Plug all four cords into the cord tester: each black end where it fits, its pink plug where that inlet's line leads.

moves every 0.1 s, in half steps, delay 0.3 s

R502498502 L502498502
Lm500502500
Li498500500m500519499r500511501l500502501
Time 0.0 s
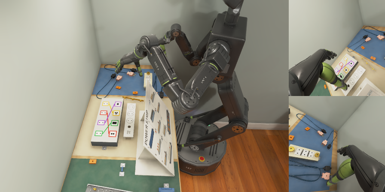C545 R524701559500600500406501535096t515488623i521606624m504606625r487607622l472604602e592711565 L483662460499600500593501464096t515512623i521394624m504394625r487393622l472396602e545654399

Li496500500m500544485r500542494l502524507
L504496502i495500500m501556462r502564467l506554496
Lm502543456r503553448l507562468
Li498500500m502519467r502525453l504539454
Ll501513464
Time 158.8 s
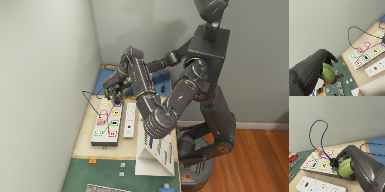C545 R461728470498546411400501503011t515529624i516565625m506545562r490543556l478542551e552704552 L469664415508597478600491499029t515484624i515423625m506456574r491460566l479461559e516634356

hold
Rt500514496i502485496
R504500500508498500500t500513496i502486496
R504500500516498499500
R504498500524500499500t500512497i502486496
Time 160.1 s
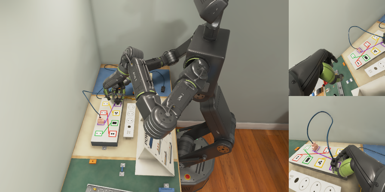C545 R461728471499573432400502503012t515529624i515565625m506545562r490543556l478542551e547701550 L469665415508597478600491499029t515484624i515423625m506456574r491460566l479461559e516634356

R504496496532498498500
R504498498526500500500
R504498498520500501500
hold
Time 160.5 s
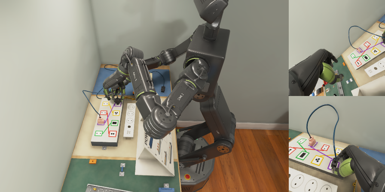C545 R461728471500588452400502503012t515529624i515565625m506545562r490543556l478542551e541697547 L469664415508597478600491499029t515484624i515423625m506456574r491460566l479461559e516634356

hold
R502498502
hold
hold
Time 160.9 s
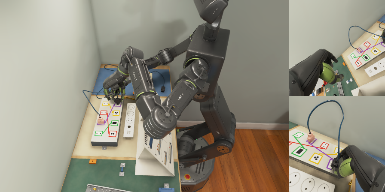C545 R461728470500594466400501503012t515529624i515565625m506545562r490543556l478542551e537695544 L469664415508597478600491499029t515484624i515423625m506456574r491460566l479461559e516634356

Rt500515496i503484495m500500501
R504500502t502526491i505473490m500500502r500500501l501500501
R504508504502498498500t503536484i506465483
R504514504i504464482m500500501r500500499e496496502
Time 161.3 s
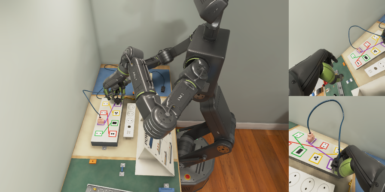C545 R461728470500594466400501503012t515529624i515565625m506545562r490543556l478542551e537695544 L469664415508597478600491499029t515484624i515423625m506456574r491460566l479461559e516634356

R502518504t507535484m500500499r500500499l500500499
R504526508502498498500t510534485
R505532510504498496500
R505538510t507535484i505465483
